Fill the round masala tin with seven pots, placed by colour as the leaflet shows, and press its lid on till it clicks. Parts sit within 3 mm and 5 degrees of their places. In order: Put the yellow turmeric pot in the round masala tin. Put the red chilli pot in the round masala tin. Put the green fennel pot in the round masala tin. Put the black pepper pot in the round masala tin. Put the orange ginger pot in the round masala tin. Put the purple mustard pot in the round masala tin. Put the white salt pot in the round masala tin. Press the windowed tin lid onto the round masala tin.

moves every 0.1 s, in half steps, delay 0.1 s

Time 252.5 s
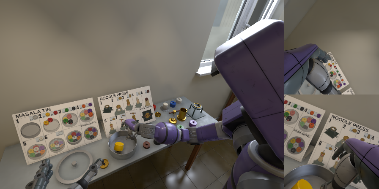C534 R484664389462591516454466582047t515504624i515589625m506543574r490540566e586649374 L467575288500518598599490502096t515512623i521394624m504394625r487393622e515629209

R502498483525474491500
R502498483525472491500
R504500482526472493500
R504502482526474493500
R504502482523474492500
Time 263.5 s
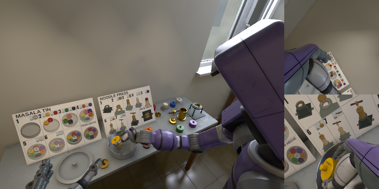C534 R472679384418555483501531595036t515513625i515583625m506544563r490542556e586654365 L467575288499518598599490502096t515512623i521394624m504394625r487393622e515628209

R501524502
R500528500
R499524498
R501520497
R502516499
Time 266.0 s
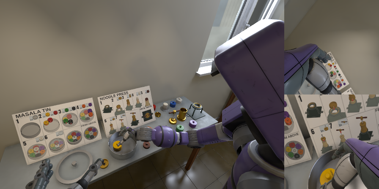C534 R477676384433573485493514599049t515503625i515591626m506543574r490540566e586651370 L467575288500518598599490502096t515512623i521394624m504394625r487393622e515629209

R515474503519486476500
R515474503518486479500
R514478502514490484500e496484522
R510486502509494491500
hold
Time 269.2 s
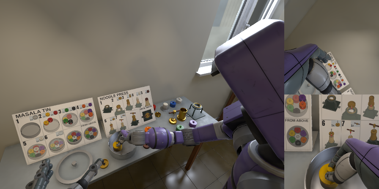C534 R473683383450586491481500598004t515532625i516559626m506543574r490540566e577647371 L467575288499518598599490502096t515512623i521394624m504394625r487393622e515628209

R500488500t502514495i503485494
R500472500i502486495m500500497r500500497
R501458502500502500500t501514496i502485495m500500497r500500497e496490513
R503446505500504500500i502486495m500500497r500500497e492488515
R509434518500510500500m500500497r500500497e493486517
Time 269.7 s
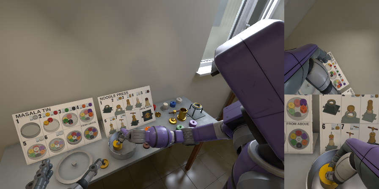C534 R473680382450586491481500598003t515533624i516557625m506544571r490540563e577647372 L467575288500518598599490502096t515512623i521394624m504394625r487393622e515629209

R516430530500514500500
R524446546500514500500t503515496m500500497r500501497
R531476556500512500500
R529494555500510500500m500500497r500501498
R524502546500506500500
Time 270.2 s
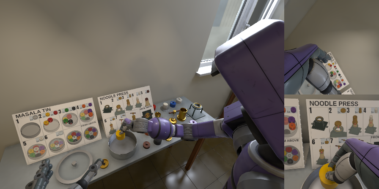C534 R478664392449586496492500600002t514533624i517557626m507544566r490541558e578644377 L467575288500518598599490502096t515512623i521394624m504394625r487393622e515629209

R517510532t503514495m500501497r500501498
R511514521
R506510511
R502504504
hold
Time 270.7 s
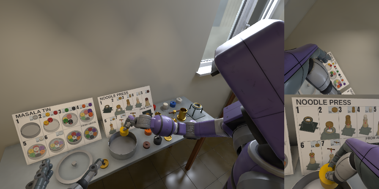C534 R482666400449586498495500600003t514533624i517557626m507545563r490542556e582644380 L467575288500518598599490502096t515512623i521394624m504394625r487393622e515629209

hold
R501510497e502500504
R503520496e504502500
R501530497e505506497
R499532498
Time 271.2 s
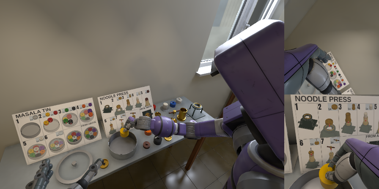C534 R483669400449586498495500600003t514533624i517557626m507545563r490542556e583644380 L467575288499518598599490502096t515512623i521394624m504394625r487393622e515629209

R500538500
R500532500t504514496r500501500
R501536502
R501534502
R501526502
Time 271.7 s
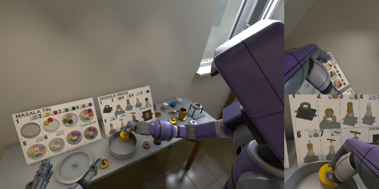C534 R483679400449586498495500600003t515533624i517557626m507545563r490543556e584646378 L467575288499518598599490502096t515512623i521394624m504394625r487393622e515628209

R500520500
R500516500
R500512500
hold
hold
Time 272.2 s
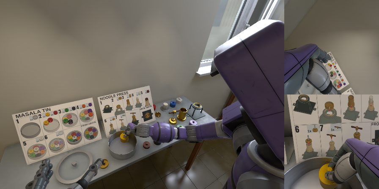C534 R482684400448586498495500600003t516533624i517557626m507545563r490543556e584647376 L467575288499518598599490502096t515512623i521394624m504394625r487393622e515629209

hold
Rt502508498i501493498
R500498500t499500500i500499500
Rt500499500i500501500
R500496500t500498500i500501500
R500494500t501498500i500502500
R500490500t501498500i500503500
R500484500t500496500i499506500m500499504r500498504
R503478501t500498500r500499505
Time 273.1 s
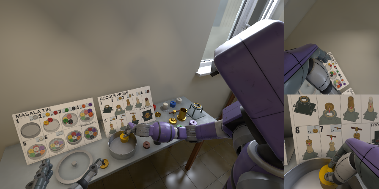C534 R482682400448586498495500600008t516530625i517560626m507545563r490543556e584647377 L467575288499518598599490502096t515512623i521394624m504394625r487393622e515629209

R513472502t499500500m500499508r500499505
R528470506r500499506e524494519
R554474517m500501504e549494529
R574484529m500500502r500499504e570496534
R585492546498502501500m500500502e582492536
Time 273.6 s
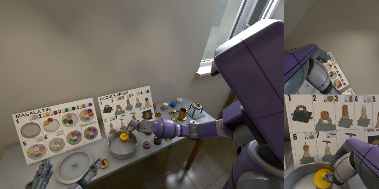C534 R489675402448586498495500600011t515528625i516566626m507543571r490541564e590646380 L467575288500518598599490502096t515512623i521394624m504394625r487393622e515628209

R586496561e588484539
R583496572m500500502e586474539
R580502575e584468535
R580500580e583460533
R578502576e577458530
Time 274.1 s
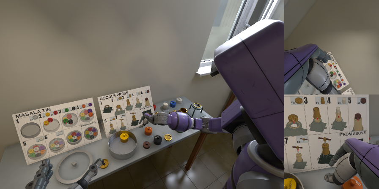C534 R511674418448585498496500600011t515529625i516566626m507543574r490540566e613641390 L467575288500518598599490502096t515512623i521394624m504394625r487393622e515629209

R578502576501502502500e575454526
R578502576
R580500580
R579502578
R579500578498502501500
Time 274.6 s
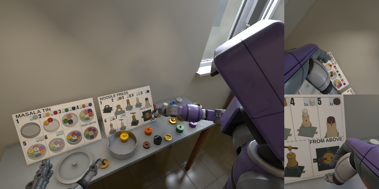C534 R532675439447585498497500600011t515529625i516566626m507543574r490540566e632628397 L467575288500518598599490502096t515512623i521394624m504394625r487393622e515629209

R578500579e543436518
R570502583e525442518
R558502589e508454519
R531504599501502502500e478482518
R503506605
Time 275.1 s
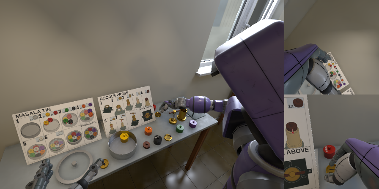C534 R551675461446584498497501600011t515529625i516566626m507543574r490540566e641613402 L467575288499518598599490502096t515512623i521394624m504394625r487393622e515628209

R476502596
R458504583
R454506563
R460506548
R468510533
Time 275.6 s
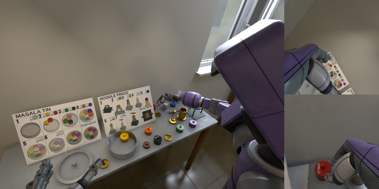C534 R546676484445584498498501600011t515529625i516566626m507543574r490540566e622619406 L467575288499518598599490502096t515512623i521394624m504394625r487393622e515628209

R474512520
R485510510
hold
hold
hold
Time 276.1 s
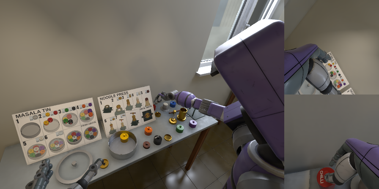C534 R541678490446584498498501600011t515529625i516566626m507543574r490540566e610621406 L467575288499518598599490502096t515512623i521394624m504394625r487393622e515628209

R493514499
R487528500
R487530500
R489524501
R493516499
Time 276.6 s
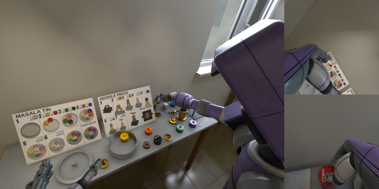C534 R539682490446584498498501600011t515529625i516566626m507543574r490540566e605622405 L467575288499518598599490502096t515512623i521394624m504394625r487393622e515629209

R493510499
hold
R500502500
hold
hold
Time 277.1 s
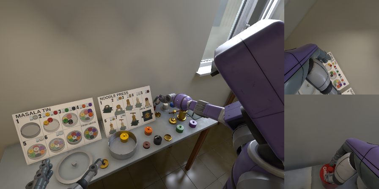C534 R538685489446584499498500600011t515529625i516566626m507543574r490540566e602623404 L467575288499518598599490502096t515512623i521394624m504394625r487393622e515628209

Rt500504500i500495500
Rt500506500i500493500
Ri500492500
Rt500505500i501492500
Rt500503499i501495498
Rt501508497i502490496m500500499r500500499
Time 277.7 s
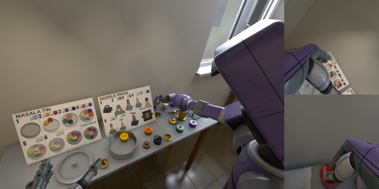C534 R538685490446584499498500600004t515533625i515559627m507543574r490540566e602623404 L467575288499518598599490502096t515512623i521394624m504394625r487393622e515629209

Rt501514495i502486494m500500497r500500497
Rt501516494i502485494
R500498500m500500497r500500497
R505486497t502515495m500500497r500500497
R512474494t502514496m500500497
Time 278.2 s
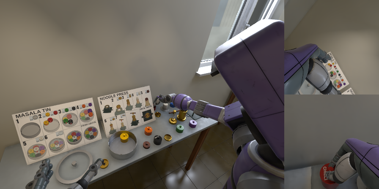C534 R538685489446584499498500600002t515534624i516558626m507544571r490540563e602623404 L467575288499518598599490502096t515512623i521394624m504394625r487393622e515629209

R527466483m500500497r500500497
R540464472
R555456462m500500497r500501497
R564448450
R563444440500498500500m500500497r500501498e614408506
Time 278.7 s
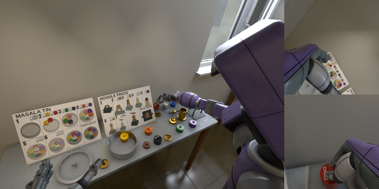C534 R547676484446584499499500600002t515534624i516557626m507544567r490541559e622619405 L467575288500518598599490502096t515512623i521394624m504394625r487393622e515629209

R550446431500496500500e585368512
R519456416498496501500t502515495m500501498r500501499e549364515
R484470400496494502500
R452490396
R436496407498496501500
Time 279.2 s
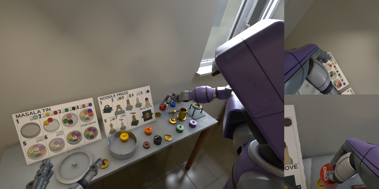C534 R556665467446584499497499600002t515534624i516557626m507544564r490542556e641591408 L467575288500518598599490502096t515512623i521394624m504394625r487393622e515629209

R427502412
R427502416500496500500
R423504414500494500500
R423504414
R425504413498496501500
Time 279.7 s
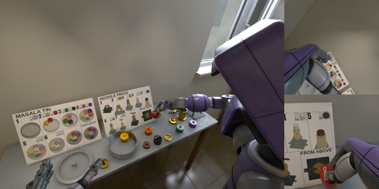C534 R536664440446584497493500600002t515534624i516557626m507545563r490542556e637612404 L467575288499518598599490502096t515512623i521394624m504394625r487393622e515629209

R424502411498496501500
R425502413500496500500e430566478
R426504415e424558476
R423504414500498500500
R426504415498496501500
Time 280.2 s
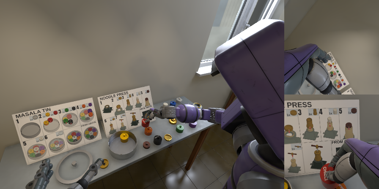C534 R518665420446584495490500600002t515534624i516557626m507545563r490542556e620631398 L467575288499518598599490502096t515512623i521394624m504394625r487393622e515628209

R431504421
R441504430
R452502444e441520474
R462502457
R472502467500498500500t503515495m500500499r500501499
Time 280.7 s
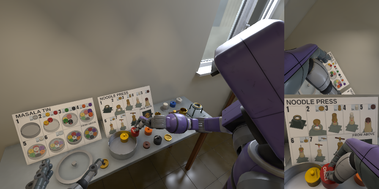C534 R499666398446584493489501599002t515534624i516557626m507545563r490542556e601642389 L467575288499518598599490502096t515512623i521394624m504394625r487393622e515629209

R481502476
R491500487
R495498496
hold
hold
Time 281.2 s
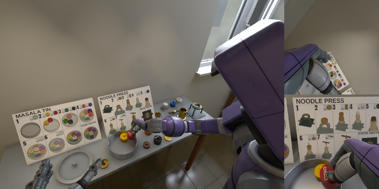C534 R495667392446584493488501599002t515534624i516557626m507545563r490543555e596643386 L467575288499518598599490502096t515512623i521394624m504394625r487393622e515629209

R502506495
R502510490
R502514490
R501516497
R500524500
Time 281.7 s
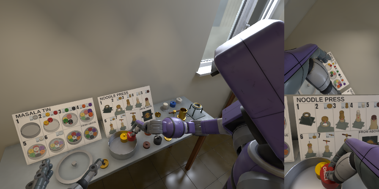C534 R495668391446584493488501599002t515534624i516557626m507545563r490543555e596644385 L467575288499518598599490502096t515512623i521394624m504394625r487393622e515629209

R500532500
R502536499
R500536500e504504495
R500534504e504502498
R502532508e505504497
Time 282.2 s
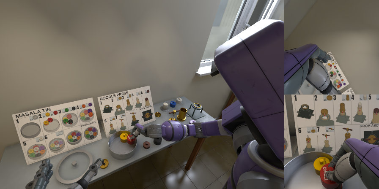C534 R495677391446584493488501599002t515534624i516557626m507545563r490543555e598646383 L467575288499518598599490502096t515512623i521394624m504394625r487393622e515629209

R501528506e504504495
R501522502e502504495
R500514500e500502496
R500510500e499502498
R500502500
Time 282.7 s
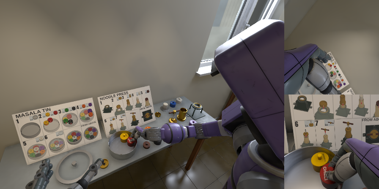C534 R495684392446584493488501599002t515534624i516558626m507545563r490543555e599647382 L467575288499518598599490502096t515512623i521394624m504394625r487393622e515629209

R500502500
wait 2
Rt502511497i502489497
R500498500t501504499i501496499
Rt500499500i500501500
R500496500t500499500
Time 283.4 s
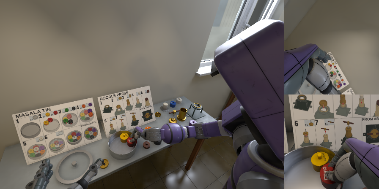C534 R495684392446584493488501599003t515534624i516559626m507545563r490543555e599647382 L467575288499518598599490502096t515512623i521394624m504394625r487393622e515629209

R500494500t500498500i499502500
R500490500t500498500
R500484500t500494500i499507500m500500502r500499502
R501478502t500490500i499511499r500499505
R509472504t500491500i500511499m499499507r500499506
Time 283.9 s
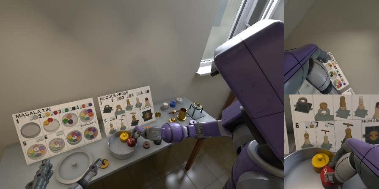C534 R495681392446584493488501599011t515529624i515563626m507545564r490543556e598647383 L467575288499518598599490502096t515512623i521394624m504394625r487393622e515629209

R522468507500504500500m499499504r500499505
R548474513500510500500m500499508r500499505
R568484518499518498500r500498504e549492515
R585490525499526498500m500500505r500499503
R595494527500532496500
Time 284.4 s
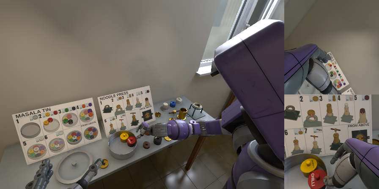C534 R506675396446584498498501600022t515521624i515573625m507543573r490540565e605645386 L467575288500518598599490502096t515512623i521394624m504394625r487393622e515629209

R597498526500534496500r500500501
R593500526498536496500
R588500526498538496500e546494501
R583500524500536496500e538492500
R582502523500536496500e537494497
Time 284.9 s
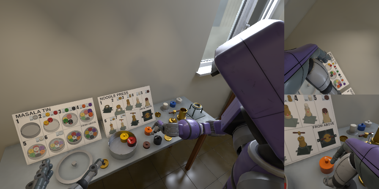C534 R531674403450586514529502596022t515521624i515573625m506543574r490540566e620644386 L467575288500518598599490502096t515512623i521394624m504394625r487393622e515629209

R582502523498538496500
R582502523498538496500
R581500525498538496500
R584500526500538496500
R588502526500538496500e540488495
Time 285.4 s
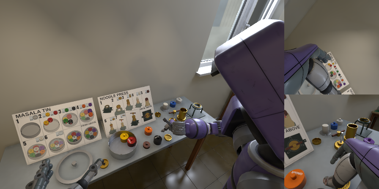C534 R553674410459587528559502581022t515521624i515573625m506543574r490540566e630642384 L467575288500518598599490502096t515512623i521394624m504394625r487393622e515629209

R589502528498536496500e546482496
R592504529498536496500e548482493
R587504529500532496500
R578506524500526496500
R566506522499520498500
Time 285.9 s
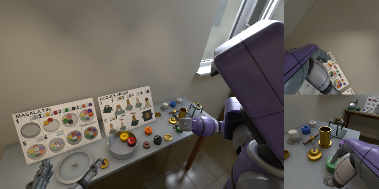C534 R577674417472588537581501559022t515521624i515573625m506543574r490540566e643638382 L467575288500518598599490502096t515512623i521394624m504394625r487393622e515629209

R550508519499514498500
R536512517
R527514513e519484497
hold
R504502503
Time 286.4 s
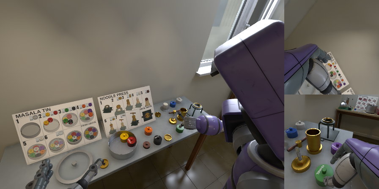C534 R589677422476589539585500552022t515521624i515573625m506543574r490540566e651634379 L467575288500518598599490502096t515512623i521394624m504394625r487393622e515629209

hold
hold
R500508513t500503500i500499500
R501516524t500505500i500496500
R499518521t500505500
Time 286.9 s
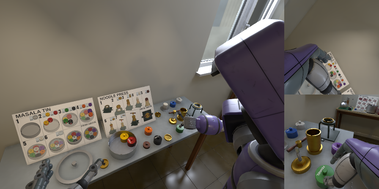C534 R589678423476589539585500552022t515521624i515573625m506543574r490540566e652633380 L467575288500518598599490502096t515512623i521394624m504394625r487393622e515629209

R497516511t500505500i500496500
R497518506t500504500i500496500
R497520506t500504500
R496516505t500504500i500496500
R497512504t500504500i500496500
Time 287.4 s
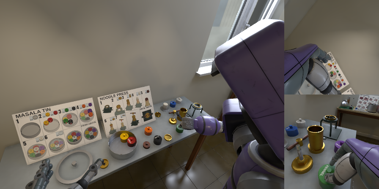C534 R588683426476589539585500552011t515529624i516567625m506543574r490540566e650635379 L467575288499518598599490502096t515512623i521394624m504394625r487393622e515629209

Rt500504500i500496500
Rt500504500i500496500
Rt500504500i500496500
Rt500505500i500496500
Rt499500500
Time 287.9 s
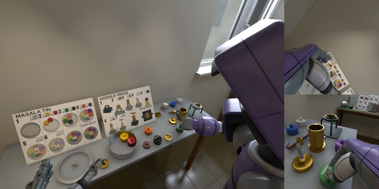C534 R588684427476589539585500552003t515534625i516561626m506543574r490540566e650635379 L467575288499518598599490502096t515512623i521394624m504394625r487393622e515629209

R500498500t500505498i500495498
R500486500t501511496i502490496m500500497r500500497e500492509
R498470501t502516494i502487495e502488512
R492454497500496500500t502514495m500500497r500500497e501486515
R484446495500492500500m500500497r500500497e498486517
R460440489500486500500m500500497e482490525
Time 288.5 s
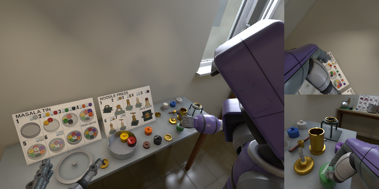C534 R587679427476589539585500553001t515536624i516560625m506544571r490540563e650633381 L467575288499518598599490502096t515512623i521394624m504394625r487393622e515629209

R437440483500482500500m500500497r500500497e460498532
R415452477500478500500e441510533
R403468474500474500500m500500497r500501497e431494550
R397480472500470500500e426488552
R397488472500468500500e428504531
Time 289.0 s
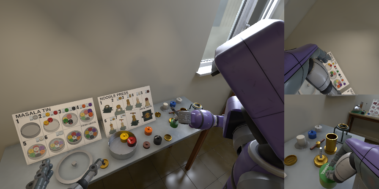C534 R569666421469589534574500567001t515536624i516560625m506544568r490541559e639632391 L467575288499518598599490502096t515512623i521394624m504394625r487393622e515629209

R395496472498466501500m500500497r500501498e428522509
R389498470498464501500e426524500
R391500469498464501500e428520497
R392500471501464502500m500501498r500501499e430516496
R393500472501464502500e432512495
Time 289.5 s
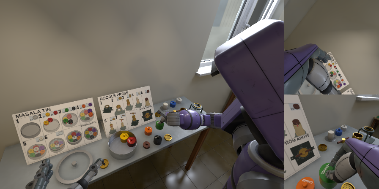C534 R541664413461589523550500586001t515536624i516560625m507544564r490542556e618636394 L467575288499518598599490502096t515512623i521394624m504394625r487393622e515628209

R392502471498464501500e433510492
R389500470498464501500e432506491
R392500471499464503500e434502490
R392500471499464503500e433500488
R392502471498468501500e430498487
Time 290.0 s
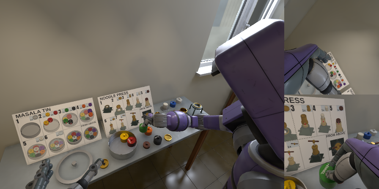C534 R511664405456589509520500598002t515536624i516560625m507545562r490543556e599638392 L467575288499518598599490502096t515512623i521394624m504394625r487393622e515628209

R390502472500470500500e425494483
R395504472501472502500e428492479
R400502473499476503500e433490476
R415506477498480501500e441490477
R431506480499486503500e450490479
